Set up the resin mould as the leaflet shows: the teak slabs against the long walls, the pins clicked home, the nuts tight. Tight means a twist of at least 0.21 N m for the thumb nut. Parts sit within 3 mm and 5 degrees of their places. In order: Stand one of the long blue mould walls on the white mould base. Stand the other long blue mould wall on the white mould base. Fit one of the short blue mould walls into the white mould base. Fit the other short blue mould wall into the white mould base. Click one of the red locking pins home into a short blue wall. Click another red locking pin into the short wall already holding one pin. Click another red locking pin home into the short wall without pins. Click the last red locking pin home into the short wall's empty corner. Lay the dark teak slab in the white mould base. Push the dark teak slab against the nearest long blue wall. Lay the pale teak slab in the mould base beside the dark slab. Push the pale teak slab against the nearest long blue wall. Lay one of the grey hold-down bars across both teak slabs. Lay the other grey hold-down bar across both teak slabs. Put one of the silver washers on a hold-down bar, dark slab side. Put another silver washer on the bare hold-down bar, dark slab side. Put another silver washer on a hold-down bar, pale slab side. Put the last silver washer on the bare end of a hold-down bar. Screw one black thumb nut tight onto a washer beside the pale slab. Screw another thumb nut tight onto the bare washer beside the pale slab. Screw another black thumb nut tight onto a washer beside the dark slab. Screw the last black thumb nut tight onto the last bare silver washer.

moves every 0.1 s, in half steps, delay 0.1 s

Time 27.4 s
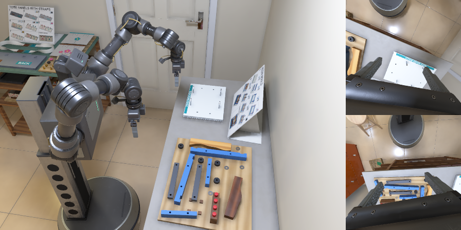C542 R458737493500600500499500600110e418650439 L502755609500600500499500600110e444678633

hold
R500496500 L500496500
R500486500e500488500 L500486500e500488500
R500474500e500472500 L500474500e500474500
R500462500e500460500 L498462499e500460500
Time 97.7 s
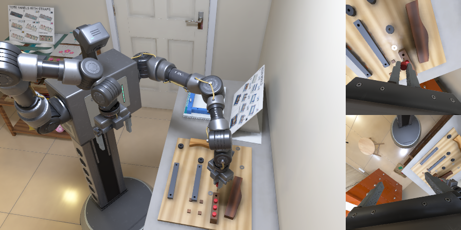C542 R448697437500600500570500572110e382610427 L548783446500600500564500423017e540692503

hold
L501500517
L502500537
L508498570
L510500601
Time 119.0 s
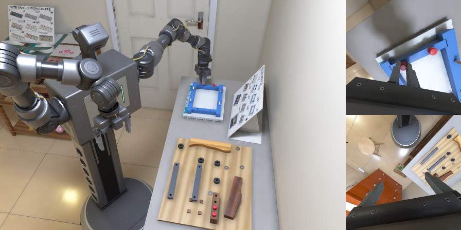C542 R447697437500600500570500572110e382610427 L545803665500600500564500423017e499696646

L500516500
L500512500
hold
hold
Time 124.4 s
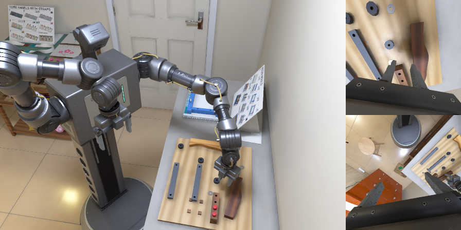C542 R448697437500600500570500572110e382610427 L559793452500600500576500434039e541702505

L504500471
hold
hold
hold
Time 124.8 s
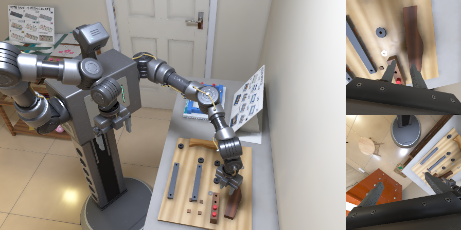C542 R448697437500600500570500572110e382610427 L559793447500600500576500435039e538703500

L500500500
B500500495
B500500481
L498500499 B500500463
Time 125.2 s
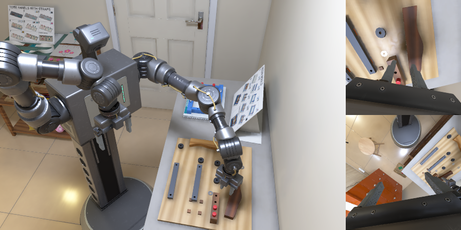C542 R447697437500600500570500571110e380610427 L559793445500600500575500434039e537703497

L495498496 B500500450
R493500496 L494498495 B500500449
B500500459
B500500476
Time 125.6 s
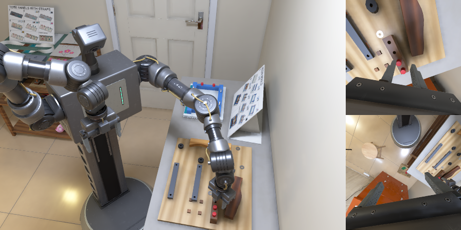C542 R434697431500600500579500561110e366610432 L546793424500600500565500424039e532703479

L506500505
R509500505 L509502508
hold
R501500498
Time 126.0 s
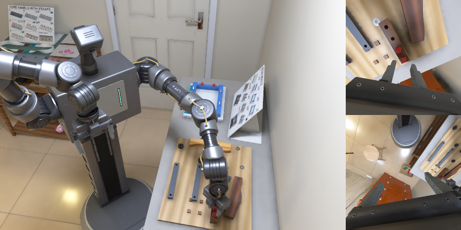C542 R432697431500600500581500559110e365610432 L544793422500600500563500423039e532703478

hold
hold
hold
L502500501
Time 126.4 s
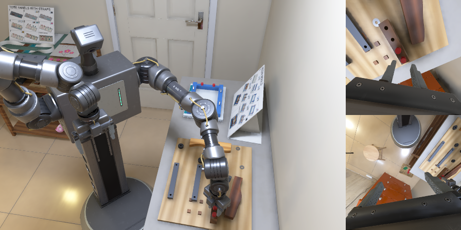C542 R432697431500600500581500559110e366610432 L543793421500600500563500423039e532703478

hold
hold
L498520499500500500494
L500540500
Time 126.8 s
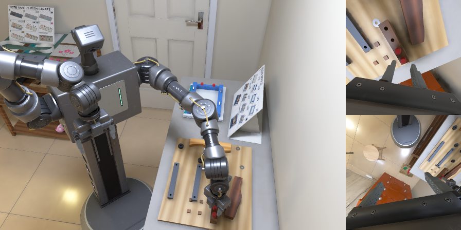C542 R432697431500600500581500559110e366610432 L544794421500600500563500423039e531704477

L500546503
L502538501
L500524500
hold
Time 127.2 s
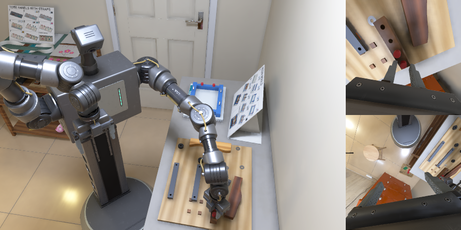C542 R432697431500600500581500559110e366610432 L544802422500600500563500423033e529710476

hold
L500500500500498500476
hold
L502500501500500500500
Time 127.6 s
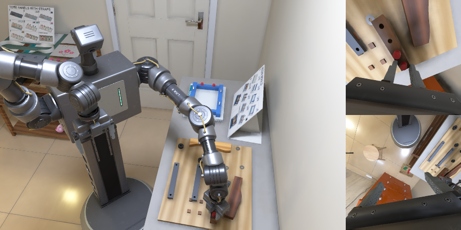C542 R432697431500600500581500559110e366610432 L544803421500600500564500423033e529710476

hold
hold
hold
hold
L500492500
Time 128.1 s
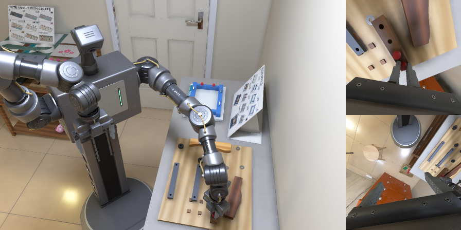C542 R432697431500600500581500559110e366610432 L544803422500600500564500423016e529710476

L500480500
L500464500
L497450500
L499440502
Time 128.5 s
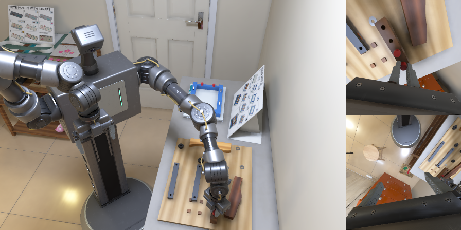C542 R432697431500600500581500559110e366610432 L544796421500600500564500423016e531705477

L500438500
L500446500e507456504
L499456502e506458502
L499470502e502470504
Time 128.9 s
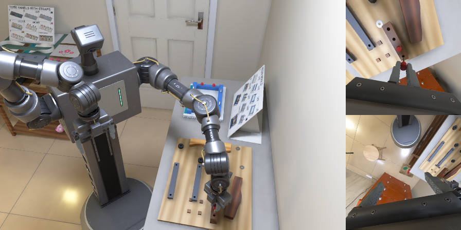C542 R432697431500600500581500559110e366610432 L544785422500600500564500423016e533696479

L500484500
hold
hold
hold
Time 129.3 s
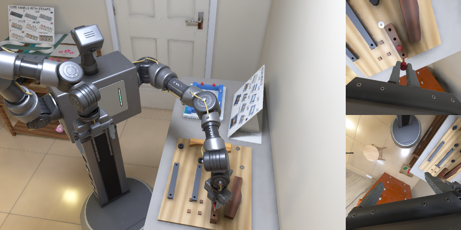C542 R432697431500600500581500559110e366610432 L544783422500600500564500423016e533694479

hold
L504498517
L512498537
L526498571
L537500601e576474593
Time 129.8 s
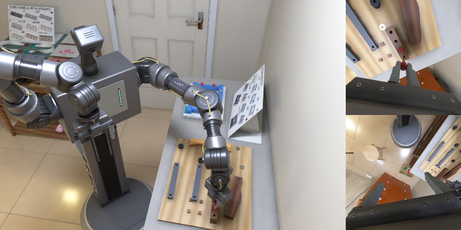C542 R432697431500600500581500559110e365610432 L545783426500600500564500423016e541693486

L539500622e577470610
L536500632e572482621
L532500634
L530498635
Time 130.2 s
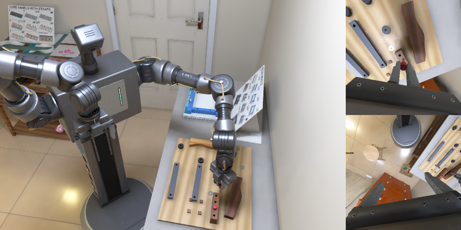C542 R432697431500600500581500559110e366610432 L553783452500600499564499423016e556689512

L526498634
L522500636
L516500636
L512500635e510500628
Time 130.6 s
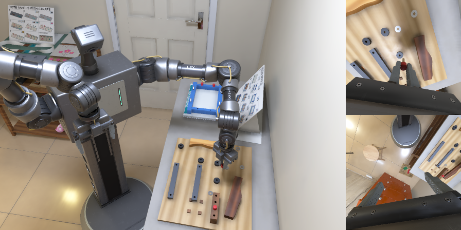C542 R432697431500600500581500559110e366610432 L558783480500600499564499423016e563690540

L506500633e500500625
L502500632
L499498632
L495500634
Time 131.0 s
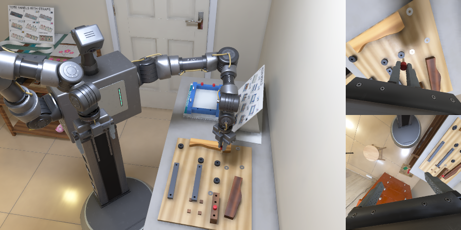C542 R432697431500600500581500559110e366610432 L559783508500600500564499423016e561691568

L489500634
L485500633
L480500632
L475500629
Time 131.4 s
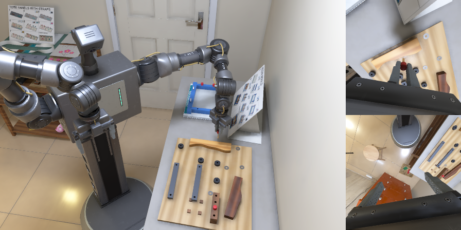C542 R432697431500600500581500559110e366610432 L557783536500600499564499423016e550698597

Re498500499 L469502630e412518619
L465502631e405488611
Re498500499 L464500633e398460599
L459498632e392436587
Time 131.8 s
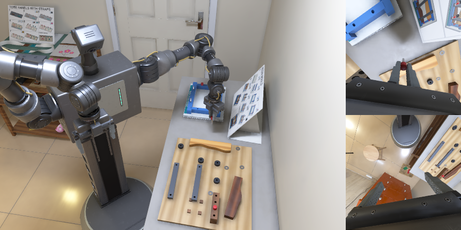C542 R432697431500600500581500559110e366610432 L550783564500600500564500423016e529697621

L454498632e390418571
L450498627e391426558
L452502615e393456550
L457510598e405482539
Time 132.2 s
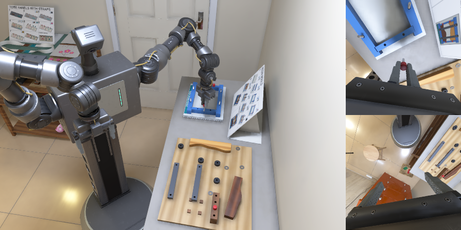C542 R432697431500600500581500559110e366610432 L540783591500600500564500423016e506683634

L469526569e435504526
L481536540e471516512
L492538515e496522505
L500530503
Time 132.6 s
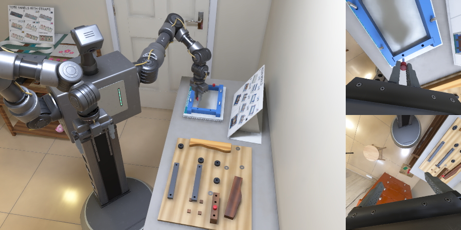C542 R432697431500600500581500559110e365610432 L534788603500600500564500423016e498685637

L501518498
hold
hold
hold
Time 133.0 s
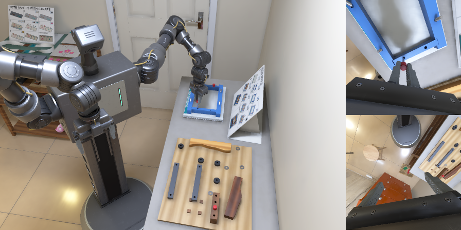C542 R432697431500600500581500559110e366610432 L535792603500600500564500423016e498687637

hold
hold
L501504498
L501508498
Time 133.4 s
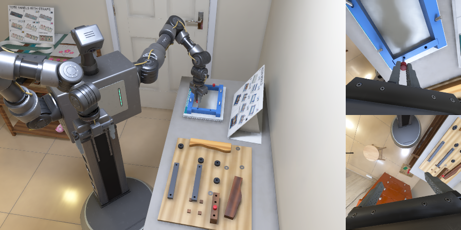C542 R432697431500600500581500559110e366610432 L535792603500600500564500423016e499687637

L501510498
L501510498
L501512498
L500512500
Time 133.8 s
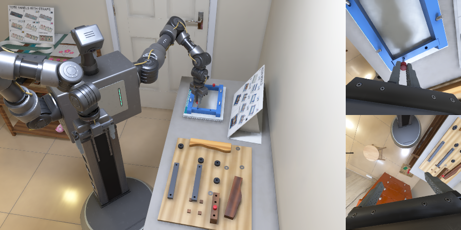C542 R432697431500600500581500559110e366610432 L535794603500600500564500423016e500688637

hold
L500502500
hold
hold
hold
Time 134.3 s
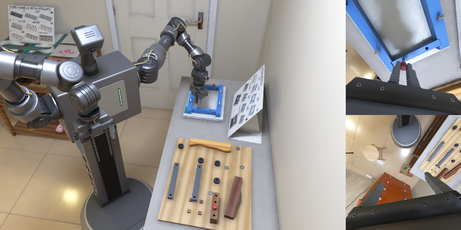C542 R432697431500600500581500559110e366610432 L535795603500600500564500423016e500689637

L500508500
L500516500
L500524500
L500528500
L498528499
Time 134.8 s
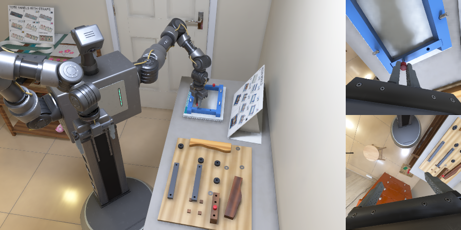C542 R432697431500600500581500559110e366610432 L535799603500600500564500423017e502691637

L500526500
L500526500e503522500
L500526500
L500520500
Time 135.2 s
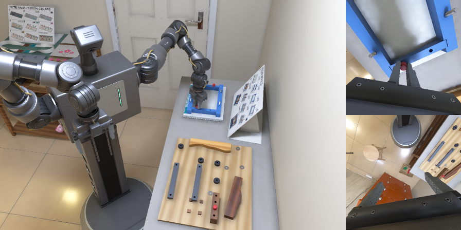C542 R432697431500600500581500559110e365610432 L535803603500600500564500423017e502694637

L501516498
hold
hold
hold
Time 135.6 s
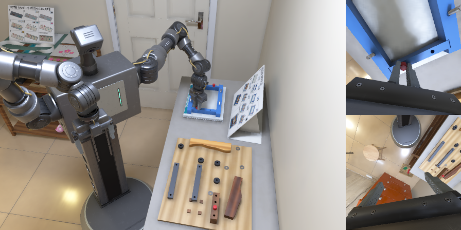C542 R432697431500600500581500559110e366610432 L535804603500600500564500423017e503695636

L500506500
L500500500
L501498498
L501496498
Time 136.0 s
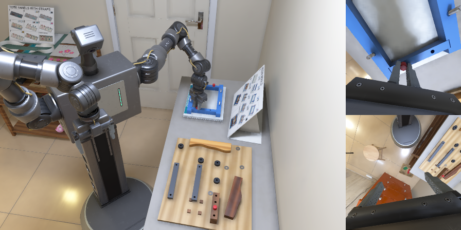C542 R432697431500600500581500559110e365610432 L535804603500600500564500423017e502694636

hold
hold
L501496498500500500511
hold
hold
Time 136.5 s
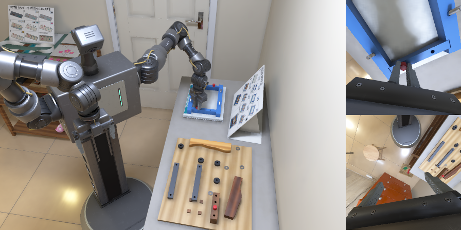C542 R432697431500600500581500559110e365610432 L535804603499600500564500423017e503694636

hold
L497500500
hold
L500494500
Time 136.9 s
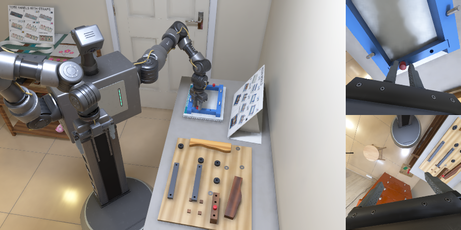C542 R432697431500600500581500559110e365610432 L535804603500600500564500423028e503694636

L500482500
L502466494
L509452481
L520454456500500500511e526486488
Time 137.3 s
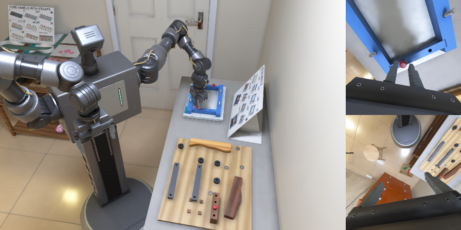C542 R432697431500600500581500559110e365610432 L535799602500600500564500423028e503690636

L536470425e561504473
L550488397e597514452
Re499500502 L554498380e616522434
L552500370e619526418
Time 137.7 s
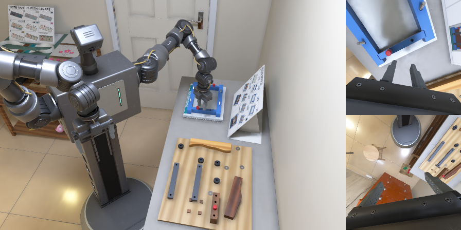C542 R432697431500600500581500559110e366610432 L543793586500600500564500423039e520692627

L546500368e613528410
L542498367e605524401
L537500370e595522394
L531500370e585522391
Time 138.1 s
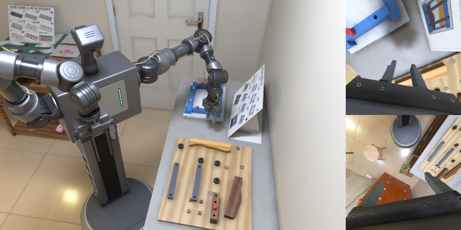C542 R432697431500600500581500559110e366610432 L553793558500600500564500423039e542697607

L527500369
L522500368
L517500368
L512498367
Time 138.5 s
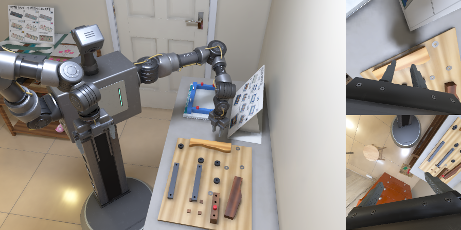C542 R432697431500600500581500559110e366610432 L559794531500600500564500423039e557701582

L507498368
L502498367e527506369
L498500365e518496367
L494500367e508488366
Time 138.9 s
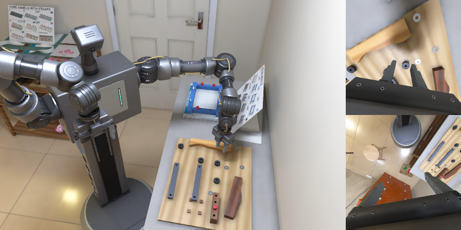C542 R432697431500600500581500559110e366610432 L560793503500600500564500423039e563702555

L488500368e498492365
L482498365
L478500367
L473498367e467500373
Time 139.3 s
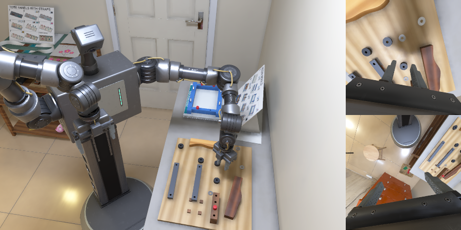C542 R432697431500600500581500559110e366610432 L558794475499600500564501423039e561702527

L469500369e457488367
L466502366e444490366
L462506371
L460508385
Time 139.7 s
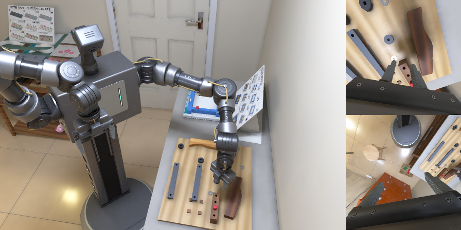C542 R432697431500600500581500559110e366610432 L551794447499600500564501423039e549701499

L467504410
L479500445
L491500476
L500500494
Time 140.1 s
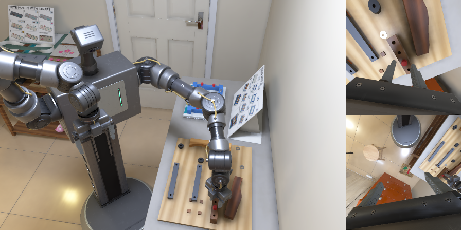C542 R432697431500600500581500559110e366610432 L545795430500600500564501423039e540703486

hold
L500500500
hold
hold
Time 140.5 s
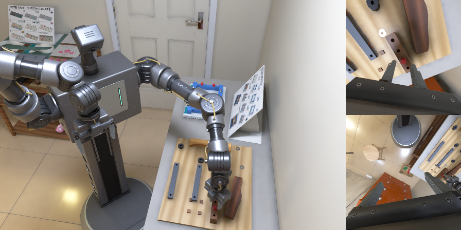C542 R432697431500600500581500559110e366610432 L545795430500600500564500423039e540703486

L500518500500500500494
L500536500
L500542500
L500532500
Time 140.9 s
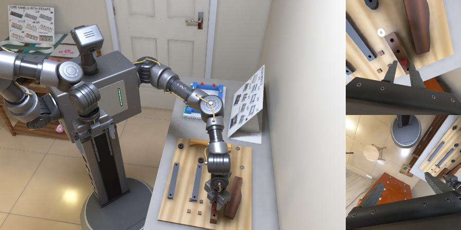C542 R432697431500600500581500559110e366610432 L545800430500600500563500423033e539707485

L500518500
hold
hold
L500500500500500500476
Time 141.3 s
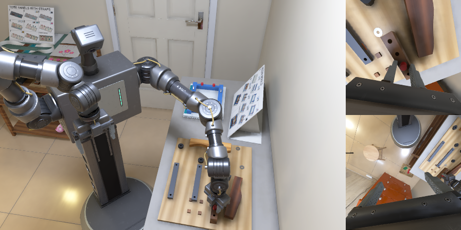C542 R432697431500600500581500559110e366610432 L545803430500600500564500423033e538708485

L500500500
hold
hold
L500498500
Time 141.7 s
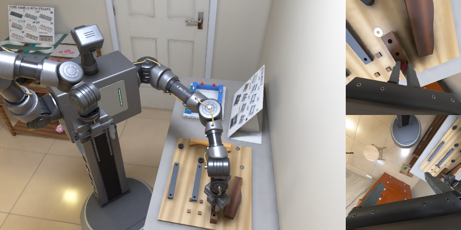C542 R432697431500600500581500559110e366610432 L545803430500600500564500423017e538708485

L500490500
L500480500
L500464500
L499450502
